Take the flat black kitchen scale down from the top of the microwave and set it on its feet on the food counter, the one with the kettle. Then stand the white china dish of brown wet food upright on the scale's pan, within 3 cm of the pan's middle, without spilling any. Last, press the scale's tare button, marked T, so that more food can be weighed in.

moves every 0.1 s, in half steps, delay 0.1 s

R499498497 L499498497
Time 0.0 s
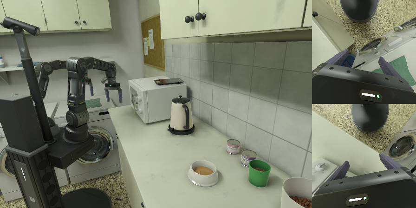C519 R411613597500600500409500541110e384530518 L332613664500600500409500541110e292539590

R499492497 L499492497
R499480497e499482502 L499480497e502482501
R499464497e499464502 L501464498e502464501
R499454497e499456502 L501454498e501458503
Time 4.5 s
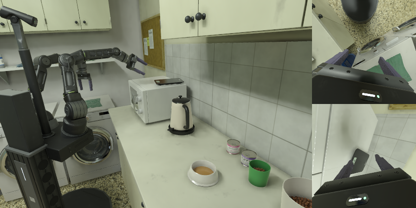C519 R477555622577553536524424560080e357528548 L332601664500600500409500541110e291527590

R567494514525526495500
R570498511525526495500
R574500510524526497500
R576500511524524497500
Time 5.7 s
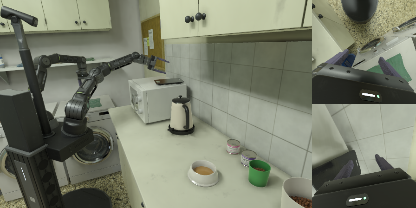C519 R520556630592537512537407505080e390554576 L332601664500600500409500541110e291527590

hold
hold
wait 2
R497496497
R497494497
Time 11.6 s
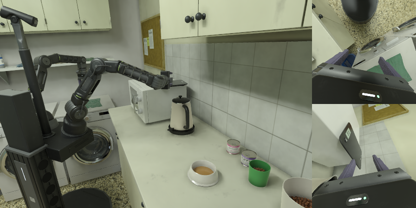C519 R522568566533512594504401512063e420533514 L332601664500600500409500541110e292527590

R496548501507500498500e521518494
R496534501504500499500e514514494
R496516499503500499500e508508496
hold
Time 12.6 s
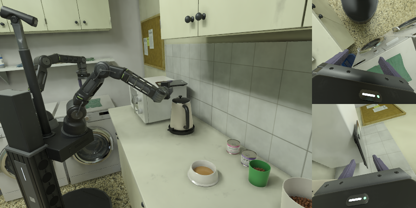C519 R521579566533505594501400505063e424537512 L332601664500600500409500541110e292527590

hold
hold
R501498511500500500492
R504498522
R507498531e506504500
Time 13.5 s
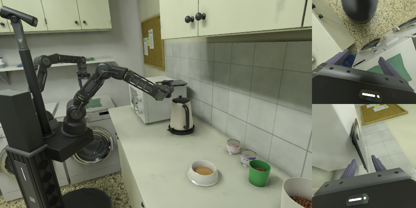C519 R524580575533505594502400505055e426538512 L332601664500600500409500541110e292527590

R505498525
R500496513
hold
hold
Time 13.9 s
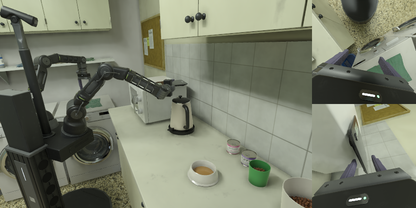C519 R526580581533505594502400505055e427539514 L332601664500600500409500541110e292527590

R499498497500500500492
hold
hold
R496496499
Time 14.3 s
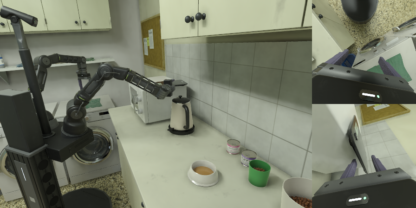C519 R526580580533505594502400505050e427539514 L332601664500600500409500541110e292527590

R496496499500500500492
hold
R496498499500500500492
hold
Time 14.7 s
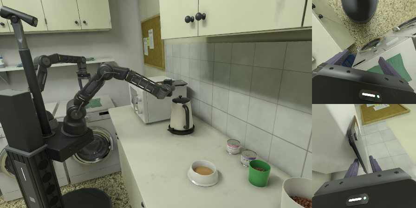C519 R526580580533505594502400505035e427539514 L332601664500600500409500541110e292527590

R496496499500500500492
hold
R498496499501500498492
hold
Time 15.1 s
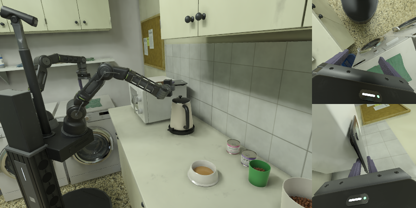C519 R526580580533506594502400505019e427539514 L332601664500600500409500541110e292527590

R496496499500500500493
hold
R496494499
R497482497503500499500
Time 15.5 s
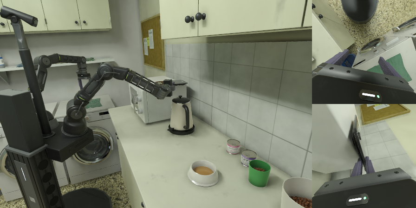C519 R526580581533505594501400505014e427539514 L332601664500600500409500541110e292527590

R497468495507500498494
R497460495509500499500
R497460497509500499500
R496474499507500498500
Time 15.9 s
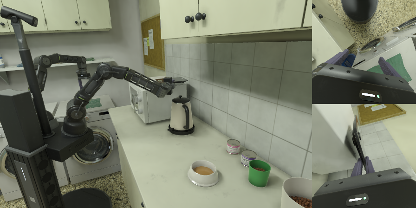C519 R526574580533502594501400502014e426538513 L332601664500600500409500541110e292527590

R496488499
R496494499504500499500
hold
R495496494
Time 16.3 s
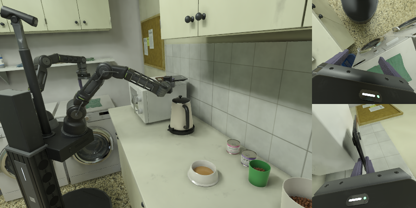C519 R526572580533500594500400500014e426538513 L332601664500600500409500541110e292527590

R495496482504504501500
R492496464504508501500
R488494436503516499500
R486496410503522499500
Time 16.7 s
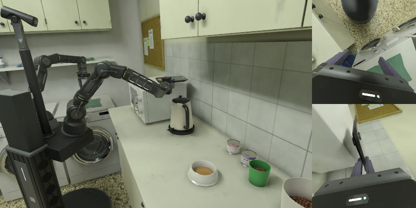C519 R526573574538500593500400500014e424536511 L332601664500600500409500541110e292527590

R482496396502526501500
R483498392502528501500
R483496392503528499500
R486498391503528499500
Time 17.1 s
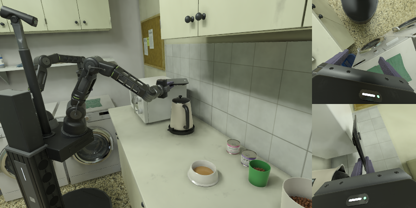C519 R523573551557500582500400500014e414529504 L332601664500600500409500541110e292527590

R483498392502526501500
R482498390502526501500
R482496390503528499500
R484496388503528499500
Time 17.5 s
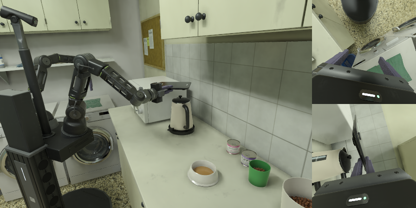C519 R519574526573500568501400500014e404525498 L332601664500600500409500541110e292527590

R482498390503528499500
R477502390503528499500
R471508391503528499500
R465512395503528499500
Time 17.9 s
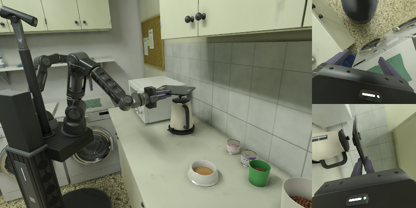C519 R515575502586500550501400500014e397522496 L332601664500600500409500541110e292527590

R460520400503526499500
R452526404503526499500
R448534411501526498500
R442540417501524498500
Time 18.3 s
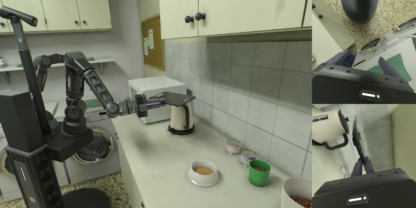C519 R506581479595500531501400499014e393521494 L332601664500600500409500541110e292527590

R437548426503522499500
R438548437503520499500
R455534461500512500500
R478514483501506498500
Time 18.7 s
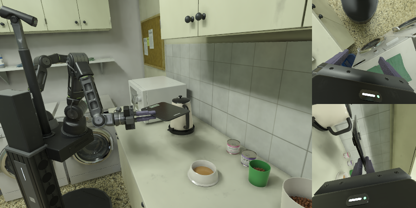C519 R493592464599501515501400499014e397523494 L332601664500600500409500541110e292527590

R488506492
R487504494501502498500
R488502492501502498500e497502491
R488502492501502496500e496502486
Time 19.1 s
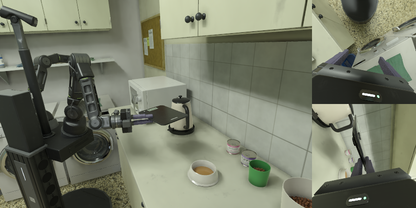C519 R491594462599501513501400499014e399523494 L332601664500600500409500541110e292527590

R487508494501502496500e500502485
R486508491501504496500e498502487
R486504491501504498500e495500488
R486504490e490500484
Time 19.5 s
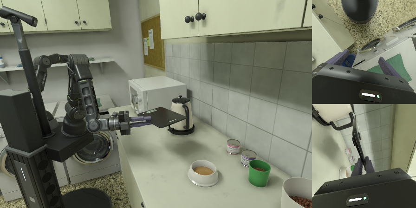C519 R488596460599500510500400500014e398524491 L332601664500600500409500541110e292527590

R486504491501502498500e480500477
R486504491501504496500e473502471
R484506491e469500463
R465524477503508497500e436510428
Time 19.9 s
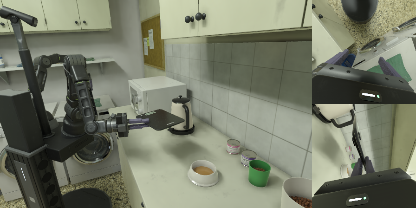C519 R486598458600500508500400500014e395524487 L332601664500600500409500541110e292527590

R441544455503514497500e396528390
R425556445501518498500e378548385
R425560445501518498500e379562402
R430562449503518499500e393572421
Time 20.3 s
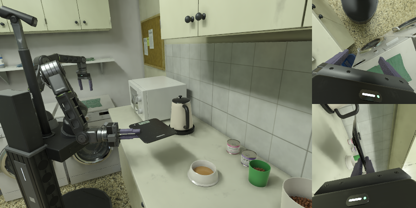C519 R473609448600500497500400500014e376531468 L332601664500600500409500541110e292527590

R436564451503516497500e423568437
R447568461501514498500e442574444
R462574474501510498500e439584446
R478576485e457588449
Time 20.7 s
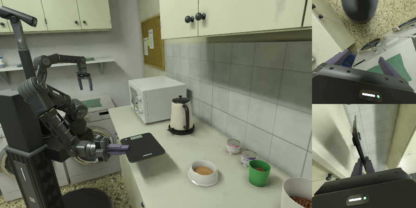C519 R460625438599500486500400500014e358546453 L332601664500600500409500541110e292527590

R491576495501502498500
R498562499
R499544502
R497522501
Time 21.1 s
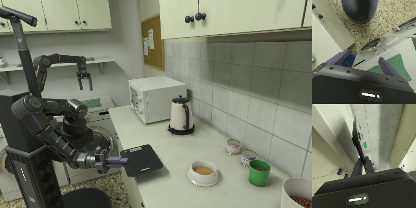C519 R458641437599500484500400500014e353565443 L332601664500600500409500541110e292527590

hold
hold
hold
hold
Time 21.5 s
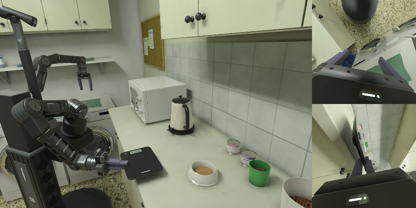C519 R458643437599500484500400499014e353568442 L332601664500600500409500541110e292527590

R500496500
R502494501
hold
hold
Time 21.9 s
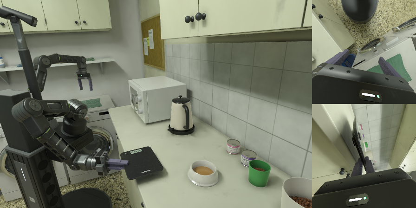C519 R458643437599500484500400499014e353568442 L332601664500600500409500541110e292527590

hold
R500504500
R501514503
R503518503499500496500
